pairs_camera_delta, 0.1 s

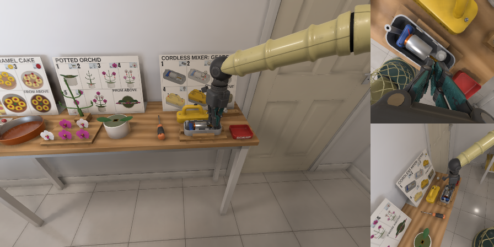R 129 -15 717, -1 79 62, 91 -24 33, 6. Camera 515, 0 -79 -61

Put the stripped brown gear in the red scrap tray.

position x=+0 y=-4 z=-3 rotation rx=+0.0 ry=+0.0 rz=-0.1 grip=-2
